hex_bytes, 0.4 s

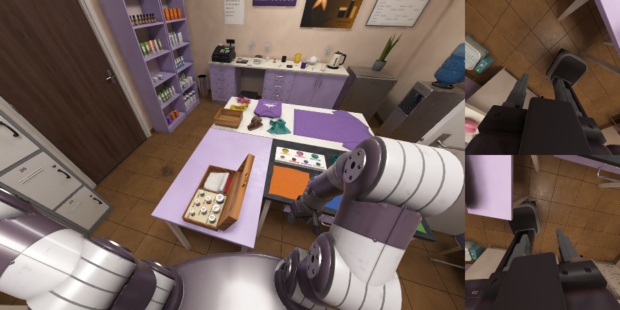R 265 624 256, 0 100 0, 100 0 9, 56. L -456 668 121, 0 100 0, 94 0 35, 56. Base. Camera 1673, 0 71 71, 100 0 0

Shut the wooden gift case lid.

800800800800800800679998ADA6D17EA89B90A77A800800800
